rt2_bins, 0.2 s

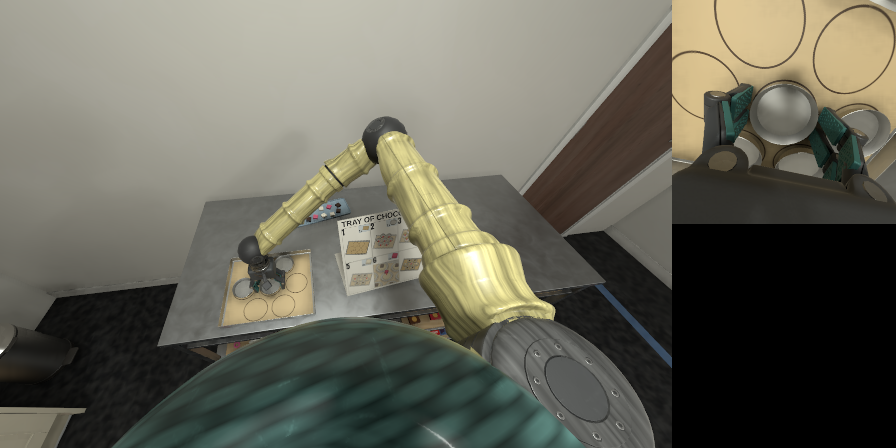R 557 81 832, 0 1 -100, 21 98 1, 84. Base. Head -20 50. Camera 123 -27 1627, 60 -22 -77, -34 -94 0

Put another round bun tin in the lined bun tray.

0 129 128 138 128 128 128 64 128 128 128 128 128
